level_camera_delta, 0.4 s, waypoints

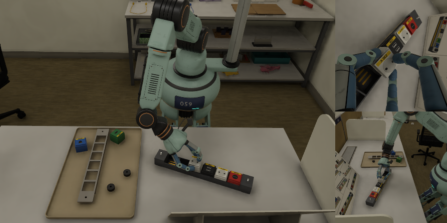R 121 782 711, 72 66 -20, -7 -21 -97, 33, tips 0 -29 147, 10 6 141, -26 19 147. Base. Camera 855, 1 62 79, 100 -2 0

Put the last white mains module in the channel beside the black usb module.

R503505500492500510485t500513495i499500499m512482494 B500500500
